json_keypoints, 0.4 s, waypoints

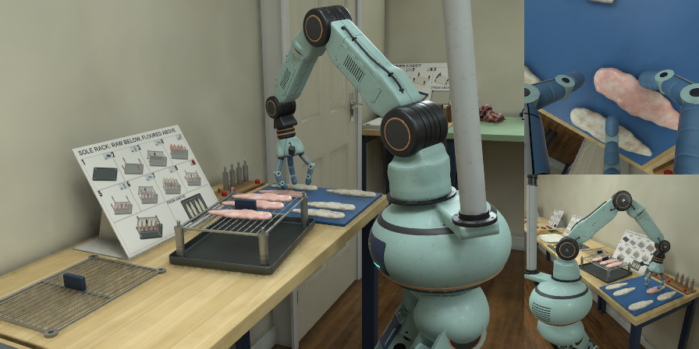R 234 -423 55, -16 9 -98, 87 -46 -18, 68, tips 0 -42 145, 36 21 144, -36 21 144. Base. Camera 360 1325 495, -1 -97 -23, -100 2 -4
{"arm": {"points": [252.4, -434.2, 173.5, 195.4, -403.3, 63.3, 271.8, -443.3, 47.5], "thumb": [0.0, -41.7, 144.6], "index": [36.2, 21.2, 144.4], "middle": [-36.0, 21.2, 144.0]}, "base": [0.0, 0.0, 0.000]}

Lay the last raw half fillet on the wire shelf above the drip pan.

{"arm": {"points": [251.1, -435.6, 159.5, 194.3, -405.7, 49.0, 270.6, -445.8, 33.6], "thumb": [0.0, -41.9, 144.8], "index": [36.0, 21.3, 144.5], "middle": [-36.1, 21.3, 144.0]}, "base": [0.1, 0.5, -0.001]}
